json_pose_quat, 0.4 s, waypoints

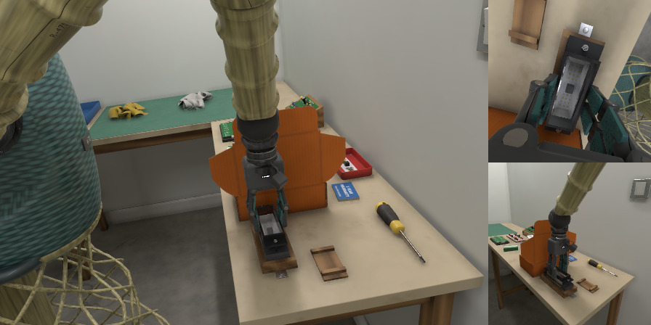R 561 -102 77, 0 1 -100, -100 3 0, 47. Camera 456 -809 549, 9 90 -42, 98 -15 -12
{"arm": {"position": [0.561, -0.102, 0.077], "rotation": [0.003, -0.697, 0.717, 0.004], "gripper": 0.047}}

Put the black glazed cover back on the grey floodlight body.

{"arm": {"position": [0.561, -0.102, 0.075], "rotation": [0.004, -0.698, 0.716, 0.003], "gripper": 0.043}}
